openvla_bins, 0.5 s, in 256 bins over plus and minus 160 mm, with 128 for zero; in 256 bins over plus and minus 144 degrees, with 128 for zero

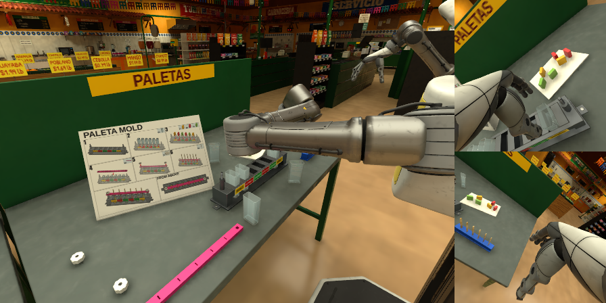R 687 -353 1097, 1 90 44, -75 -28 60, 104, tips 9 -10 133, 25 112 135, 7 113 135, -11 113 131. L 188 -48 981, 0 90 43, 78 27 -56, 74, tips 11 -5 134, 26 -96 135, 7 -96 136, -11 -43 70. Base. Camera 1328, -1 -90 -44

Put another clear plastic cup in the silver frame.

128 128 128 128 128 128 255 128 128 128 128 128 128 128 128 128 128 128 128 41 118 147 128 112 120 182 128 128 128 128 128 128 128 128 128 128 128 128 128 128 128
